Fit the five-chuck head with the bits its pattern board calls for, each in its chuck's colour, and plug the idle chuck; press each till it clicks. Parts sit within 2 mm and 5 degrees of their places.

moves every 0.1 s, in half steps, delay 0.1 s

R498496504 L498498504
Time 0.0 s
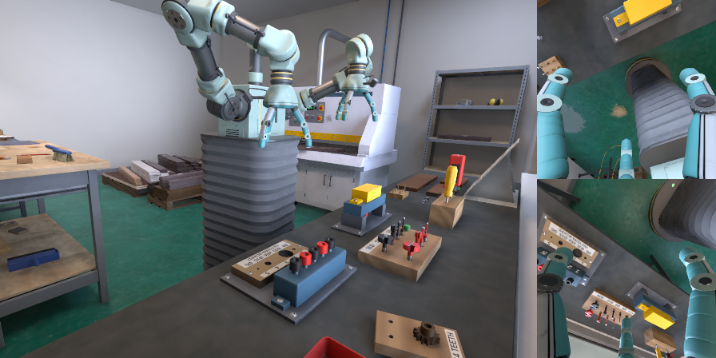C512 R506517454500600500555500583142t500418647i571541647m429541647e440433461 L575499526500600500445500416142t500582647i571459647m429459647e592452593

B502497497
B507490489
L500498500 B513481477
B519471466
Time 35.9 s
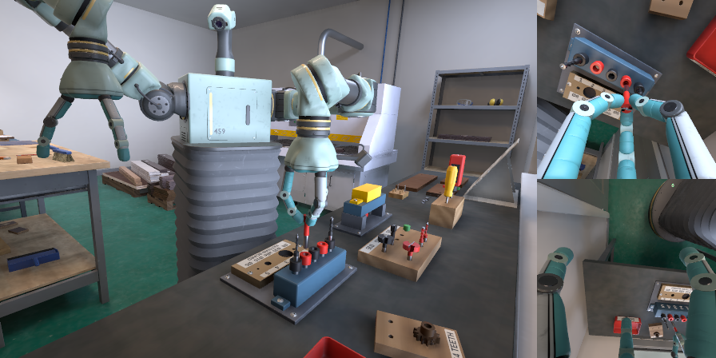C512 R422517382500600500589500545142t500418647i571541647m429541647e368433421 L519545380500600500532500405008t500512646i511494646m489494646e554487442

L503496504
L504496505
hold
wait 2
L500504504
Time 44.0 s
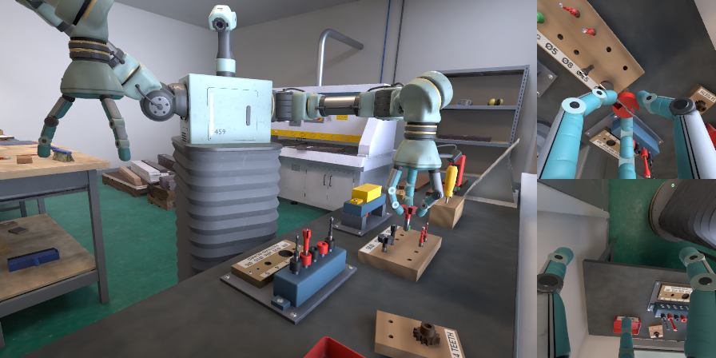C512 R422517382500600500589500545142t500418647i571541647m429541647e368433421 L576544403500600499564499423028t500522646i520489646m481489646e588488474

L388436477500468500500
L382456476500466500500
L377474476500466500500e449502439
L375492475500468500500i481510490m519510490
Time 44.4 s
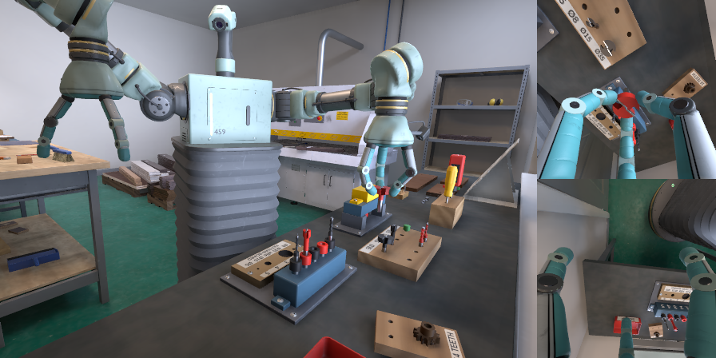C512 R422517382500600500589500545142t500418647i571541647m429541647e368433421 L558534399501600499577499436028t500522646i520489646m481489646e582482466

L374510474500470500500
L383532477500476500500
L399552481
L430566488499494502500
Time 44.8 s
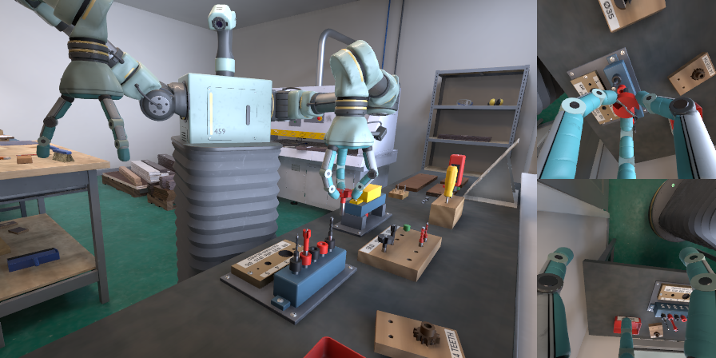C512 R422517382500600500589500546142t500418647i571541647m429541647e368433421 L535538393501600500587499450028t500522646i520489646m481489646e571487454

L462564496
L486550501
hold
L500510504
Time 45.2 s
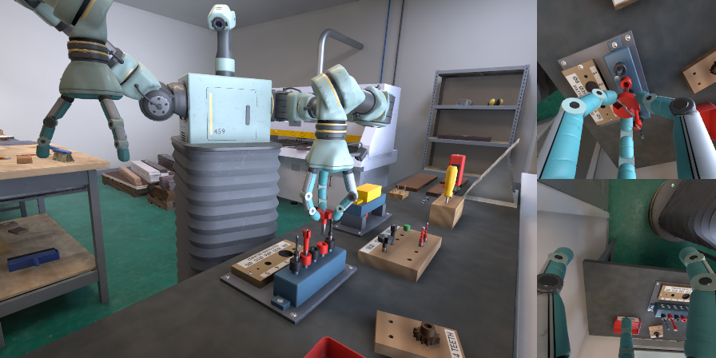C512 R422517382500600500589500546142t500418647i571541647m429541647e368433421 L530547392501600500587499451028t500522646i520489646m481489646e568493452

L501500503
hold
hold
hold
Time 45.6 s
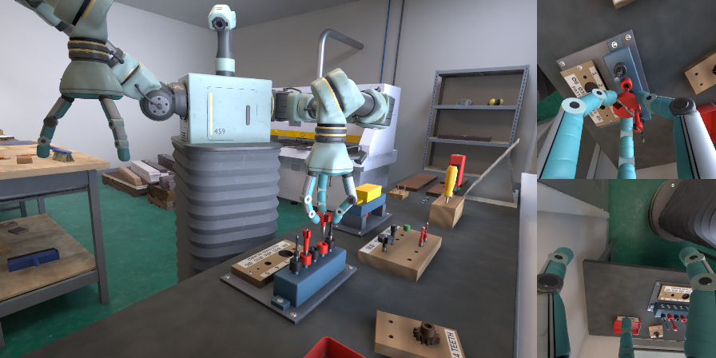C512 R422517382500600500589500546142t500418647i571541647m429541647e368433421 L530548392500600500587499451028t500522646i520489646m481489646e568494452

hold
L503496504
hold
L503496504
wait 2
L502504505
L502510505
L502512505
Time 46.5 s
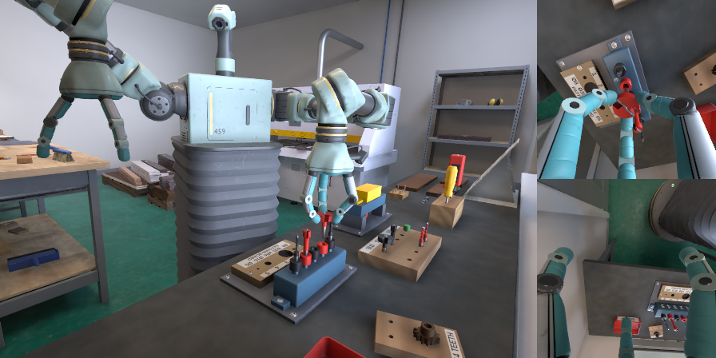C512 R422517382500600500589500545142t500418647i571541647m429541647e368433421 L530548392500600500587499451028t500522646i520489646m481489646e569494452

L501512503
L501516503
L500522504
L500518504
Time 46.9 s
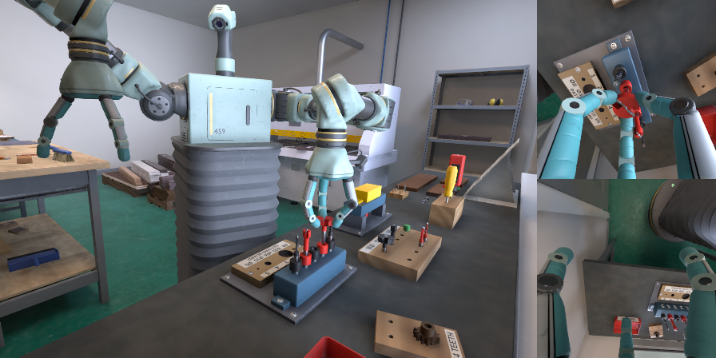C512 R422517382500600500589500546142t500418647i571541647m429541647e368433421 L530551392500600499587499451028t500522646i520489646m481489646e569496452

hold
hold
hold
L503510504t500480490i473515483m527514484
L503516504t500476487i469518478m531516479
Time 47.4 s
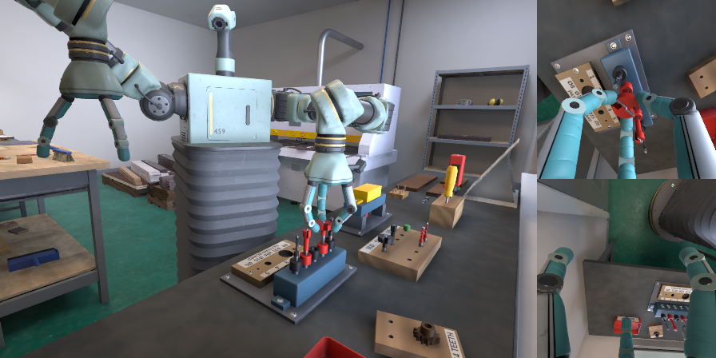C512 R422517382500600500589500545142t500418647i571541647m429541647e368433421 L530553393501600499587499451028t500522646i520489646m481489646e568497452

L503522504i468518478
L501522503m531517479
L500526504
L500530504
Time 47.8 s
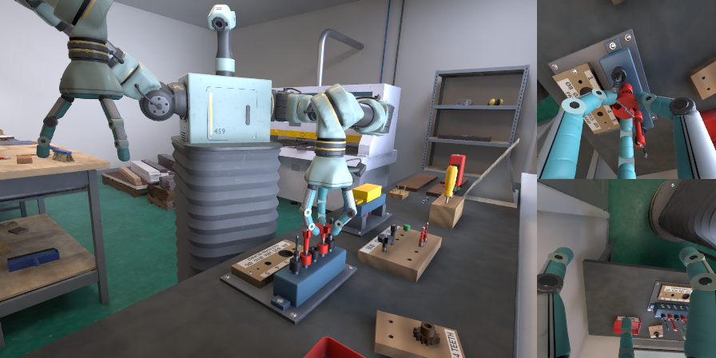C512 R422517382500600500589500545142t500418647i571541647m429541647e368433421 L530555392500600499587499451027t500521645i519489646m481489646e569498452

hold
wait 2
L503514504t500488495i483510492m517510492
L503508504t500500501i499500500m501500500
L503500504t500501500i501499500m499499500
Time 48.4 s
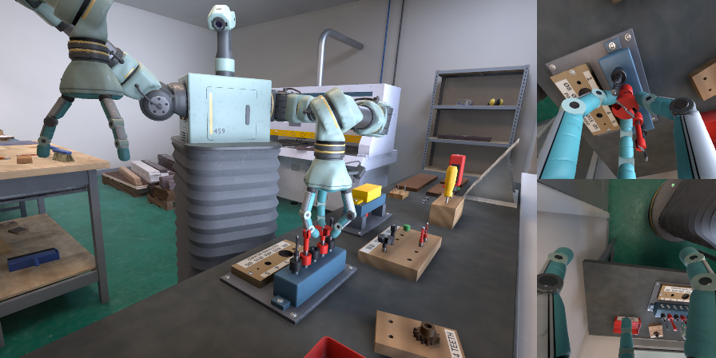C512 R422517382500600500589500546142t500418647i571541647m429541647e369433420 L530556392500600499587499451027t500521645i520489646m481489646e568499452

L502490505t500503500i502499500m498499500
L500462504t500503500i502499500m498499500
L504436509t500506500i504498500m495498500
L528420528i504498500m495497500
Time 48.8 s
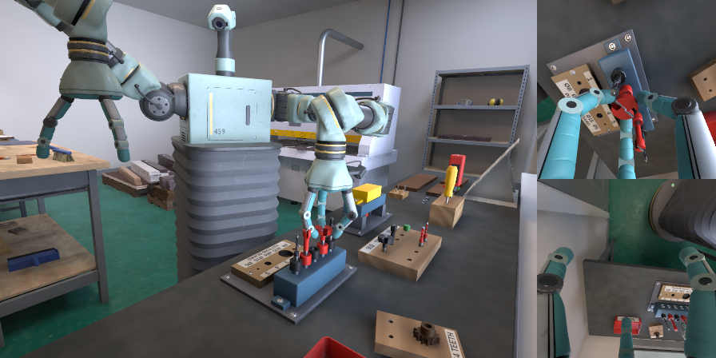C512 R422517382500600500589500546142t500418647i571541647m429541647e368433421 L530554392500600500587499451035t500525646i523487646m478487646e569496452

L557420551t500504500m496498500e549460540
L584434572t500503500e571466567
L601452583t500502501e579476582
L607466588
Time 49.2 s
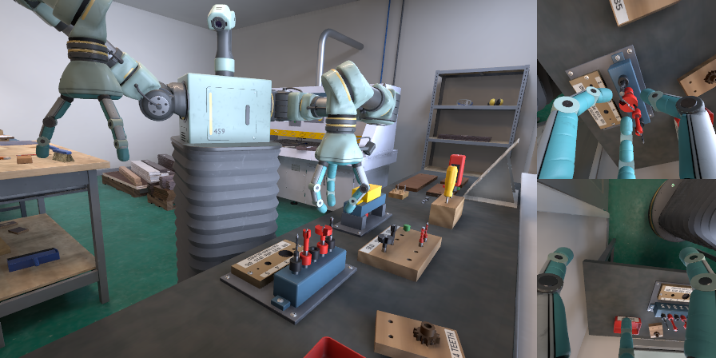C512 R422517382500600500589500545142t500418647i571541647m429541647e368433421 L537542399501600499587499451044t500530646i526485646m474485646e576491458

L610478592
L610486592
L610492592
L610500592
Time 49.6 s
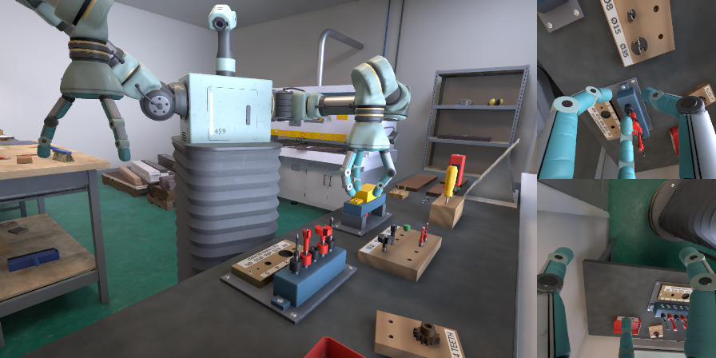C512 R422517382500600500589500546142t500418647i571541647m429541647e368433421 L556538414500600499587499451045t500531647i526485646m473484646e589488476

L610508592
L608516591
L608522591
L604532589
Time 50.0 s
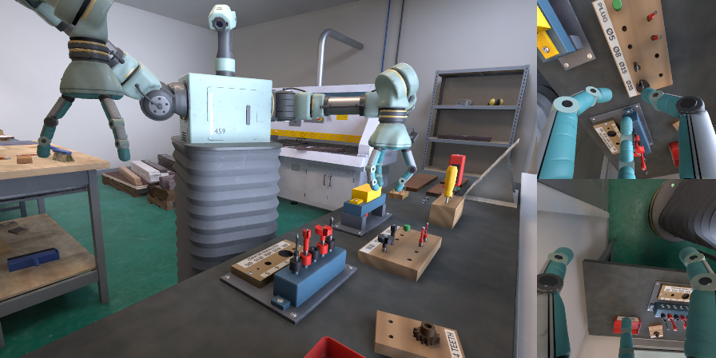C512 R422517382500600500589500545142t500418647i571541647m429541647e368433421 L574539429500600499587499451045t500531647i526485646m473484646e598488495

L602542586
L594558579
L581570570
L555574550
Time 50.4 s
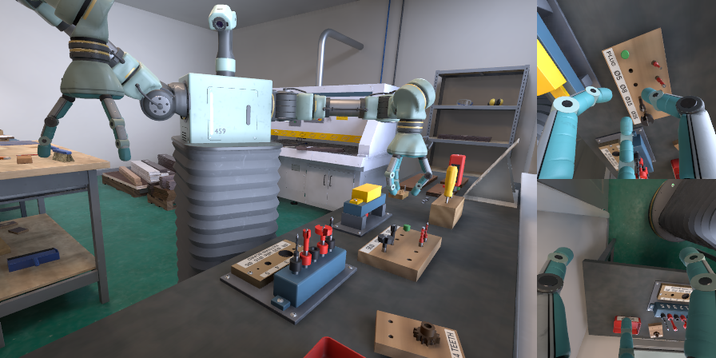C512 R422517382500600500589500545142t500418647i571541647m429541647e368433421 L592546443500600499587500451045t500531647i526485646m473484646e602491514

L530568529
L511544513
L503522504
L499504502500498500500
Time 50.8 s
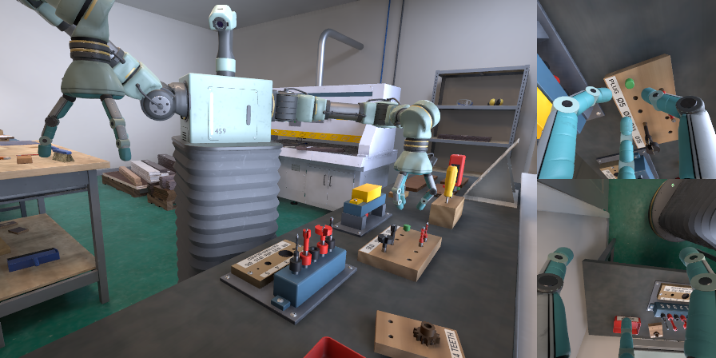C512 R423517382500600500589500545142t500418647i571541647m429541647e368433421 L599558450500600500587500451045t500531647i526485646m473484646e602496521

hold
hold
hold
hold
hold
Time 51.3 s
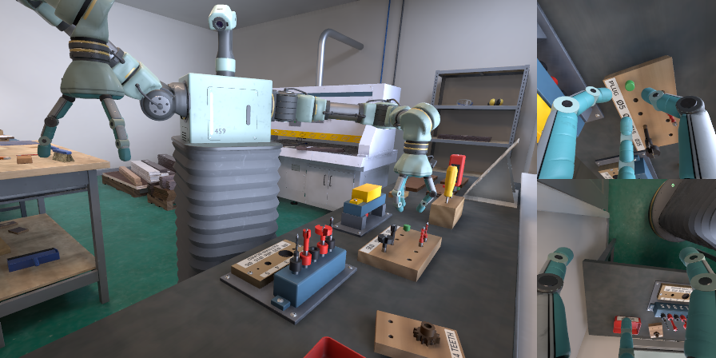C512 R423517382500600500589500546142t500418647i571541647m429541647e368433421 L599559450500600500587500452045t500531647i526485646m473484646e602496521

L496498498
hold
hold
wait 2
L496516503501502498500t500495500i496502500m504502500
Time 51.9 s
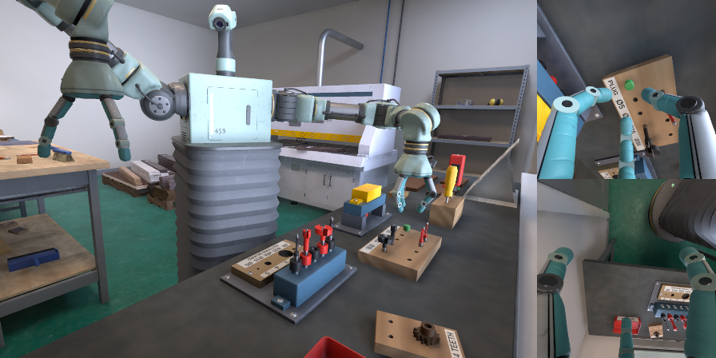C512 R422517382500600500589500545142t500418647i571541647m429541647e368433421 L599559449500600500587500452045t500531647i526485646m473484646e602496520

L496536503
L496554503t500495500i496502500m504502500
L499560502t500495500i496502500m504502500
L499554502t500495500i496502500m503502500
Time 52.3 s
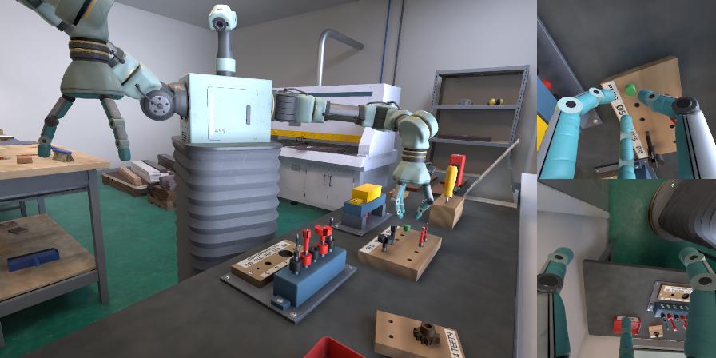C512 R422517382500600500589500546142t500418647i571541647m429541647e368433421 L599565450501600500587500451036t500526647i522487646m477486646e602498520

L498544504t500495500i496502500m504502500
L498526504t500495500i496503500m504502500
Lt500495500i496503500m504502500
Lt500500499i496503500m504503500
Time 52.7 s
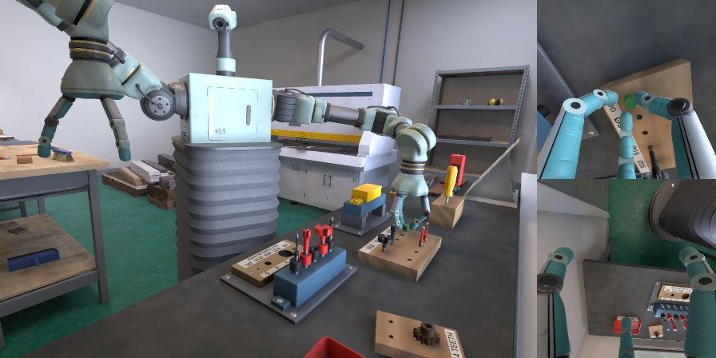C512 R423517382500600500589500545142t500418647i571541647m429541647e368433421 L599573450501600500587500451025t500520647i518490647m482489646e602502519

Lt500501499i496502500m504503500
Li496502500m504503500
L497496501i496502500m504502500
Li496503500m504502500
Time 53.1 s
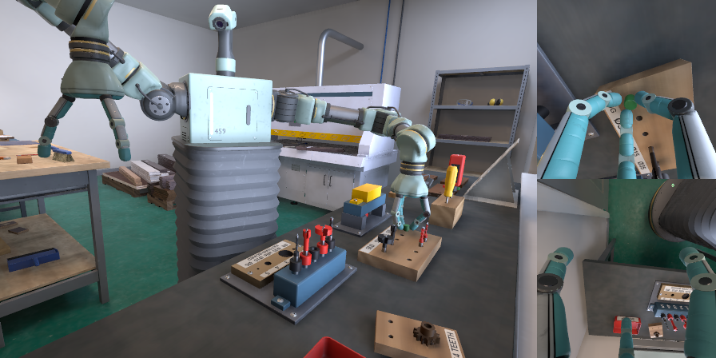C512 R422517382500600500589500546142t500418647i571541647m429541647e368433421 L599573450501600500587500451019t500521647i513492647m486492646e602502519

Li496503500m504502500
Li495503500m504503500
Li495502500m504503500
Lt500496499i496502498m504502498
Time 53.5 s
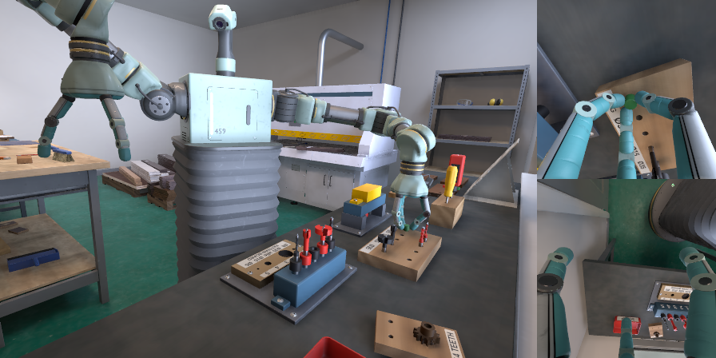C512 R422517382500600500589500545142t500418647i571541647m429541647e368433421 L599573450501600500587500451013t500522647i510495647m489494647e602502519

L499498502t500490496i489506493m511506493
Lt500485493i483510487m517510487
Lt500484493i483511487m517510488
Lt500485493i484510488
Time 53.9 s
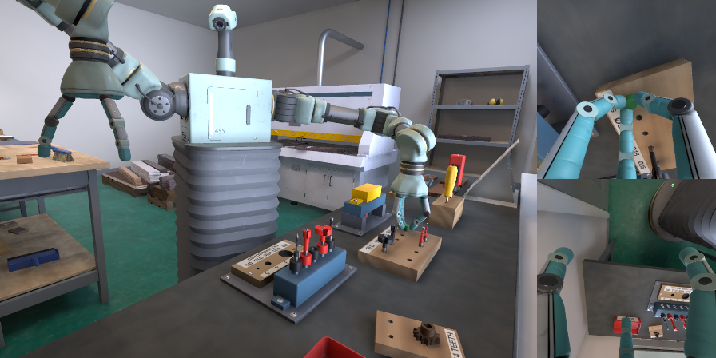C512 R423517382500600500589500545142t500418647i571541647m429541647e368433421 L599573450501600500587500451009t500520646i507496646m492495645e602502519

hold
Li485510489
Lm515510490
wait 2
L499474502
L497446501
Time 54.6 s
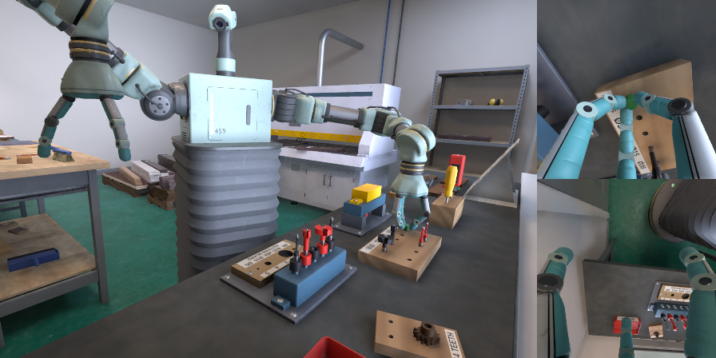C512 R422517382500600500589500546142t500418647i571541647m429541647e368433421 L599573450501600500587500451009t500520646i507496646m492495645e602502519

L493410496
L485386490
L467374476i486511490
L448376461
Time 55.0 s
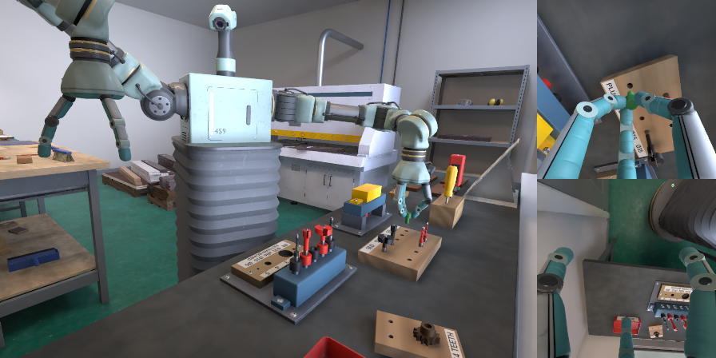C512 R423517382500600500589500545142t500418647i571541647m429541647e368433421 L598561449501600500587499451009t500520646i507496646m492495645e602497519

L429390446
L417404435
L406420425
L397434421
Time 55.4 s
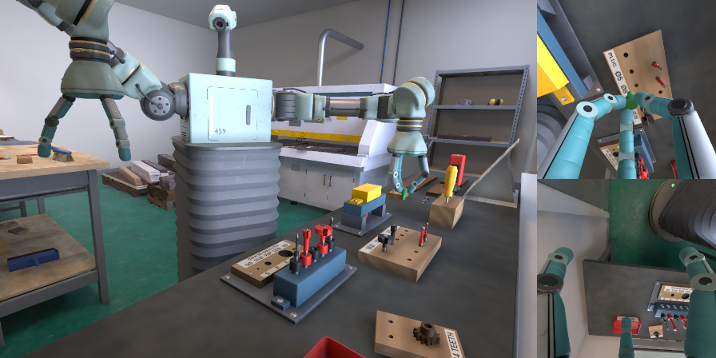C512 R422517382500600500589500545142t500418647i571541647m429541647e368433421 L588542441501600500587499451009t500520646i508496646m492495645e602489510

L393448416
L391460415
L389470414t500484492i486512489m514511490
L388478413
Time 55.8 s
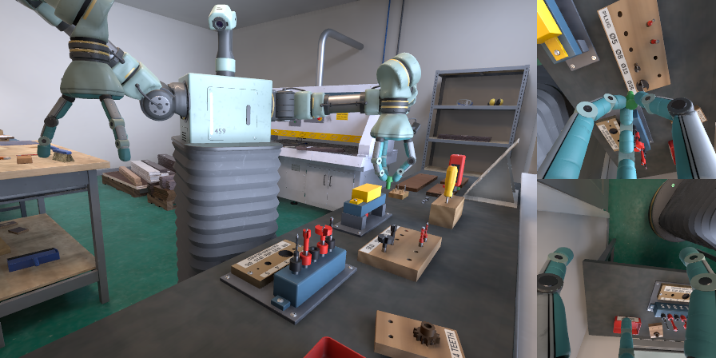C512 R422517382500600500589500546142t500418647i571541647m429541647e368433421 L571532426501600500587499451009t500520646i508496646m492495645e596484491

L386488412
L386498412
L388510411
L389520414
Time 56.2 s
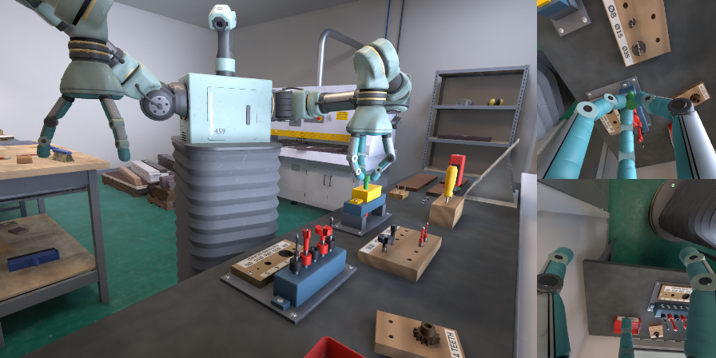C512 R422517382500600500589500546142t500418647i571541647m429541647e368433421 L552530411501600501587500451009t500520646i508496646m492495645e586483471

L393532416
L395544420
L407564428
L423578441
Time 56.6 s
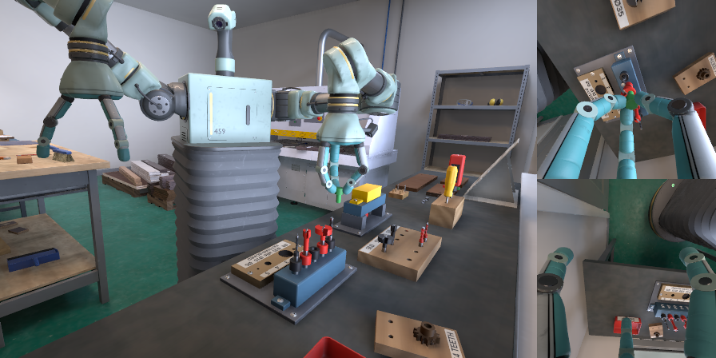C512 R422517382500600500589500545142t500418647i571541647m429541647e368433421 L531536394501600501587500451009t500520646i508496646m492495645e567487451

L452580463
L475570482i487513489m513511490
L495546497
hold
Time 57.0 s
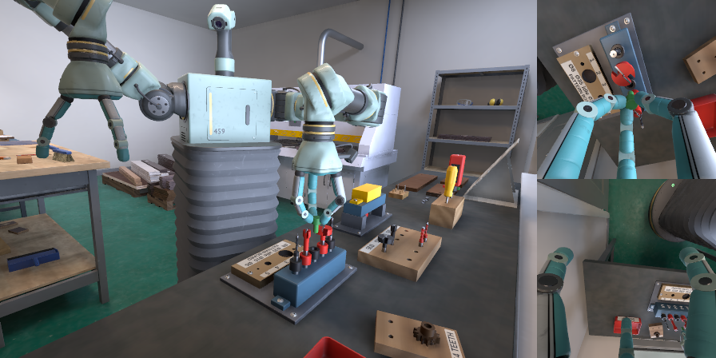C512 R422517382500600500589500545142t500418647i571541647m429541647e368433421 L523550387501600501587500451009t500521646i508496646m491496645e561495446

hold
hold
hold
hold
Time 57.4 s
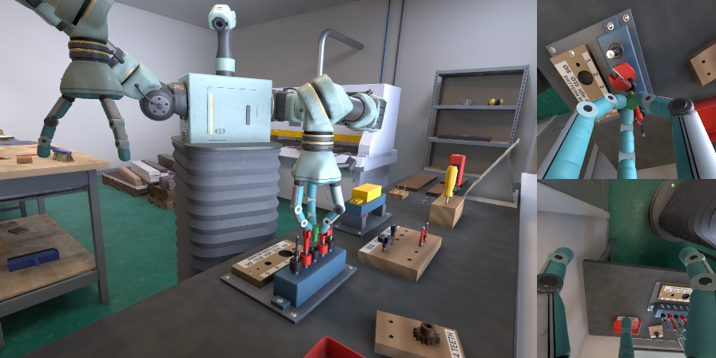C512 R422517382500600500589500546142t500418647i571541647m429541647e368433421 L523551387501600500587499451009t500521646i508497646m492496645e561496446

hold
hold
hold
L503504506
L504510509i488512490m512511491
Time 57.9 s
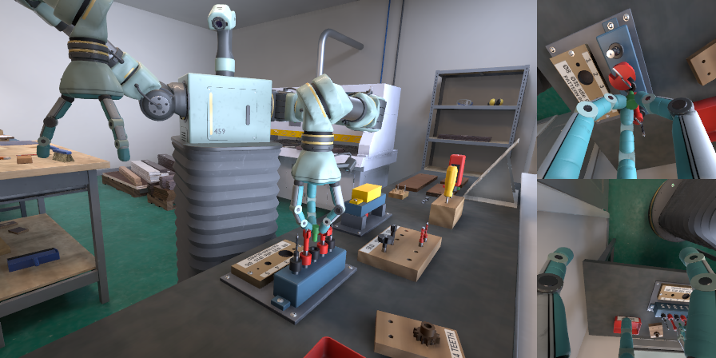C512 R422517382500600500589500545142t500418647i571541647m429541647e368433421 L523551387501600500587499451009t500521646i508497646m492496645e561496446

L505516507
L503518506
L503522504
L501524503
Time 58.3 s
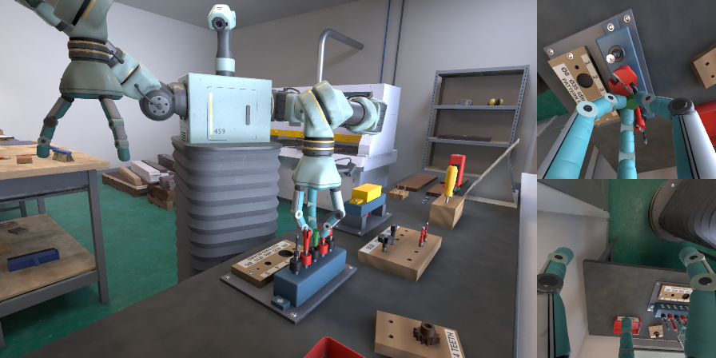C512 R422517382500600500589500546142t500418647i571541647m429541647e368433421 L524554388501600500587499451010t500521646i508497646m491496645e562497447

L501518503
hold
hold
hold
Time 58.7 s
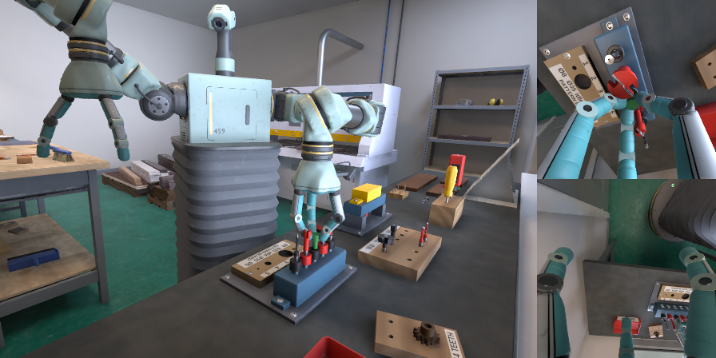C512 R422517382500600500589500545142t500418647i571541647m429541647e368433421 L523556388501600500587499451009t500521646i508497645m491496645e562499447

L503512504
hold
L502508505
L502506505t500483492i489512492m511510492
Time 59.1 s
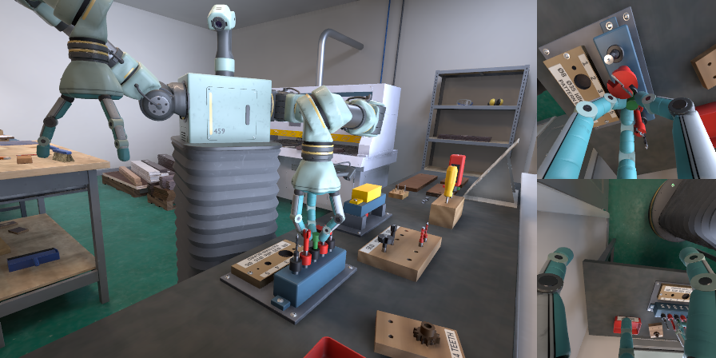C512 R422517382500600500589500545142t500418647i571541647m429541647e369433421 L523556388501600500587499451009t500521646i508497645m491496645e561499447

L503504506
L503502506
L504500502
L504502502
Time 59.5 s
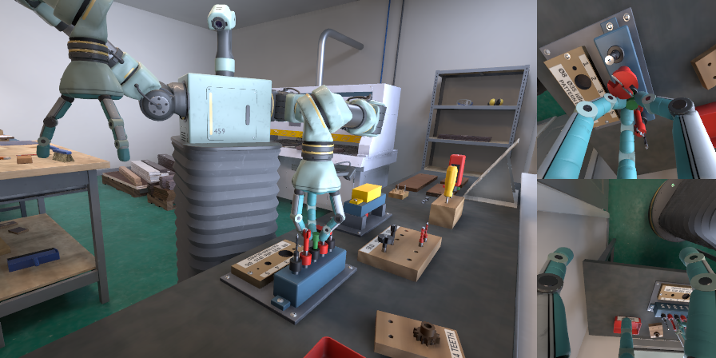C512 R422517382500600500589500546142t500418647i571541647m429541647e369433421 L523556388501600500587499451010t500521646i508497645m491496645e562499447

L501500503
L501498503
L499500502
L499498502
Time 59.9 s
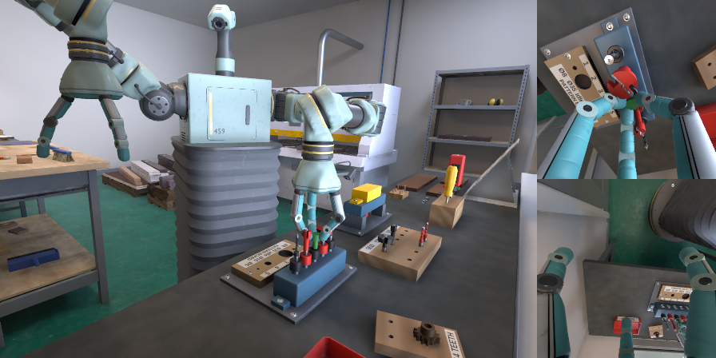C512 R422517382500600500589500545142t500418647i571541647m429541647e368433421 L523556388501600500587499451010t500521646i508497646m491496645e561499447

L498498504
L498500504
L498502504
L498504504
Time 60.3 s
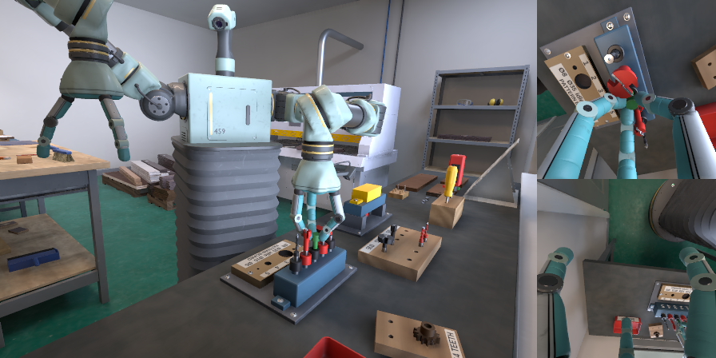C512 R422517382500600500589500546142t500418647i571541647m429541647e368433421 L523556388501600500587499451010t500521646i508497646m491496645e561499447

hold
L497504505
hold
L499500506
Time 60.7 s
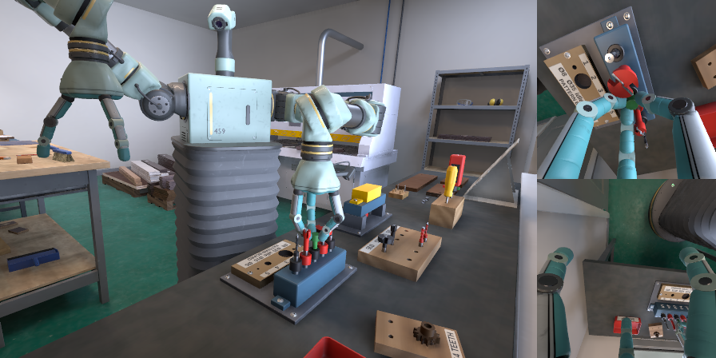C512 R422517382500600500589500546142t500418647i571541647m429541647e368433421 L523556388501600500587499451010t500521646i508497645m491496645e561499447

L501500507
hold
L502498508t500482491i490513491m510510493
L503500506
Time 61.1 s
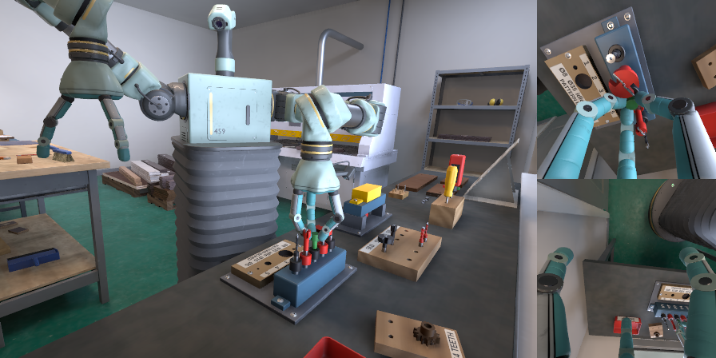C512 R422517382500600500589500545142t500418647i571541647m429541647e368433421 L523556388501600500587499451010t500521646i508497646m491496645e561499447

L504498505
L505496503
L505498503
L505502503
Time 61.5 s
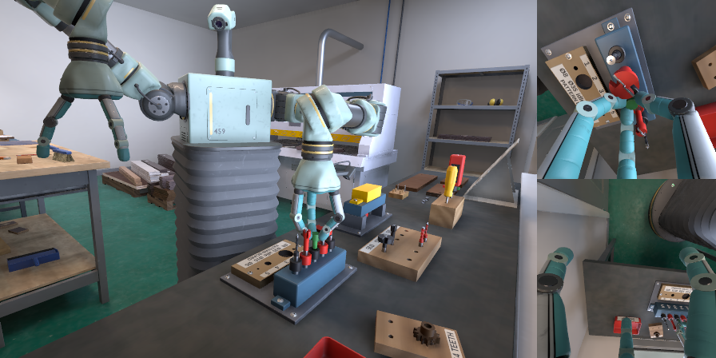C512 R422517382500600500589500545142t500418647i571541647m429541647e368433421 L523556388501600500587499451010t500521646i508497646m491496645e562499447

L504504505
L504506505
L504506502
hold
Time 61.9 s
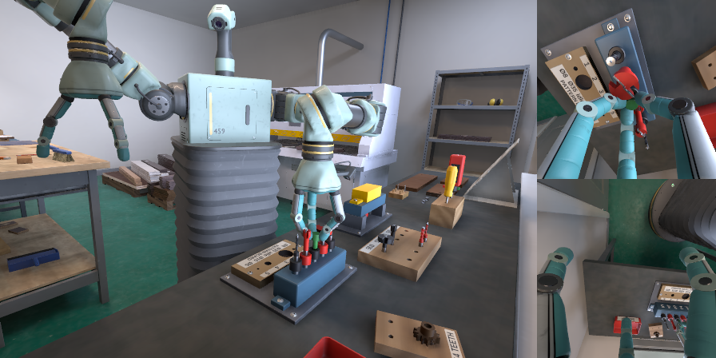C512 R422517382500600500589500545142t500418647i571541647m429541647e368433421 L524556388501600500587499451010t500521646i508497645m491496645e562499447

L506504501
L507502499
hold
L505500498
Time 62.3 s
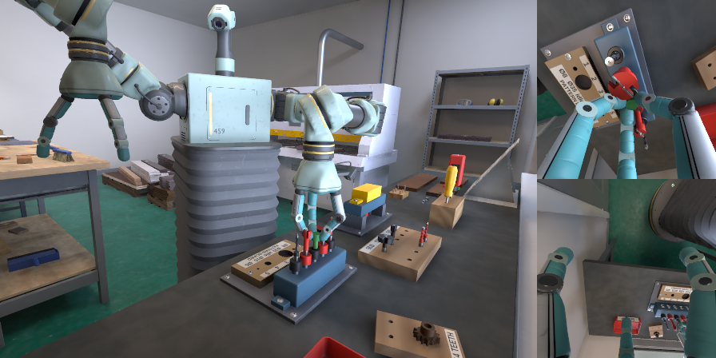C512 R422517382500600500589500545142t500418647i571541647m429541647e368433421 L524556388501600500587500451010t500520646i508496645m491496645e562499447

L502498501
L501502503
hold
L501504503
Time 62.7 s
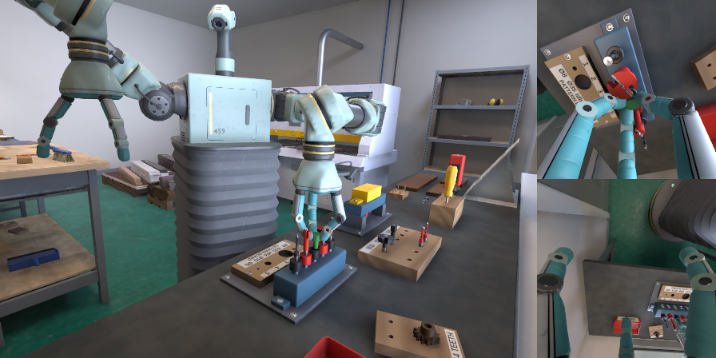C512 R422517382500600500589500545142t500418647i571541647m429541647e369433421 L524556388501600500587500451010t500521646i508496645m491496645e562498447

hold
hold
L500502500
L499502497i491513492m509511493
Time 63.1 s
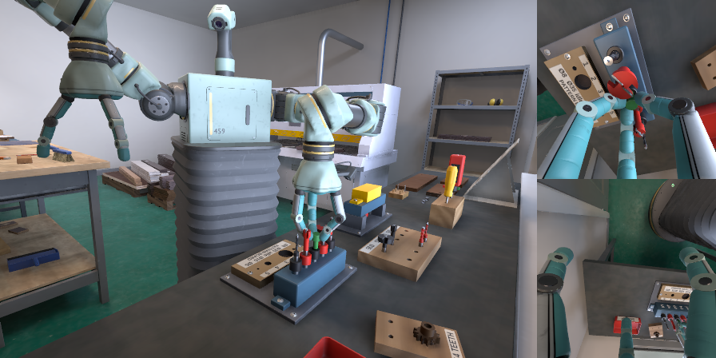C512 R422517382500600500589500546142t500418647i571541647m429541647e368433421 L524556388501600500587499451010t500521646i508497645m491496645e561499447

hold
L497498501
L497500501
L496498503
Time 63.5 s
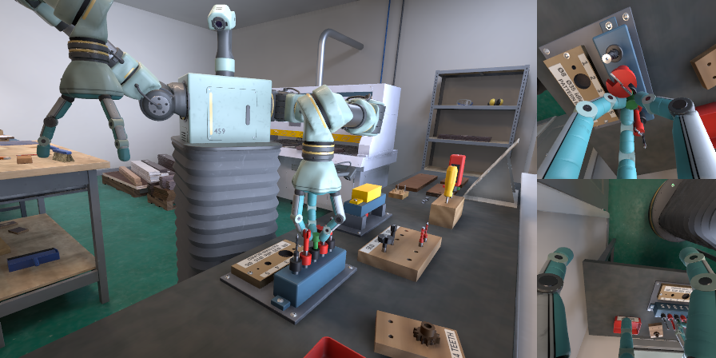C512 R422517382500600500589500546142t500418647i571541647m429541647e368433421 L523556387501600500587499451010t500521646i508497645m491496645e561498447

L495496504
L495498504
L497502505
L500504504
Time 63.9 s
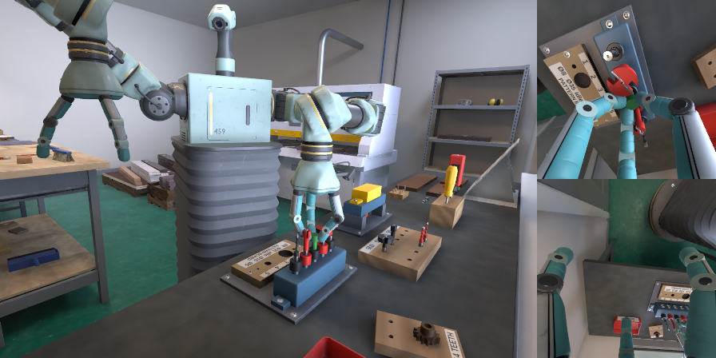C512 R422517382500600500589500546142t500418647i571541647m429541647e368433421 L523556387501600500587499451010t500521646i508497645m491496645e561498446

L501506503
L501506503
L499504502
L501504503501500503500
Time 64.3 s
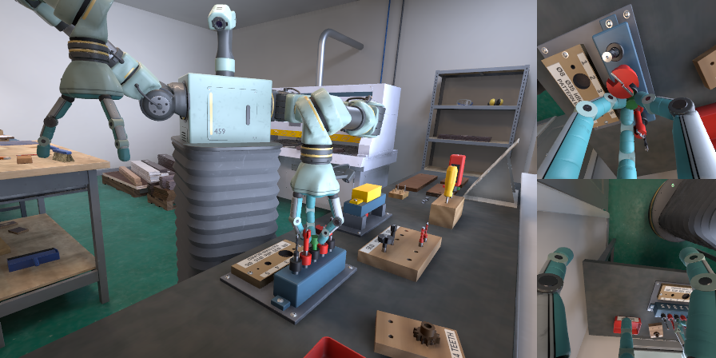C512 R422517382500600500589500546142t500418647i571541647m429541647e368433421 L523557387501600500587499451010t500521646i508497645m491496645e561499447

L501506503
L501508503
L501510503501500503500
L501510503
